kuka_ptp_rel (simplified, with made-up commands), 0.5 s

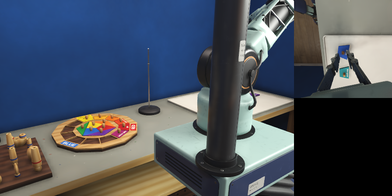R joints 84 61 56 88 -55 62 61, 394 -420 64, 0 1 -100, 97 26 0, 29. Torso joints 359. Base. Camera -356 468 448, 81 -51 -30, -54 -84 -2

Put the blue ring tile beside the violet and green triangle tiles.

PTP_REL {A1 -0.93, A2 1.62, A3 -2.07, A4 0.43, A5 -1.22, A6 -2.52, A7 0.84}
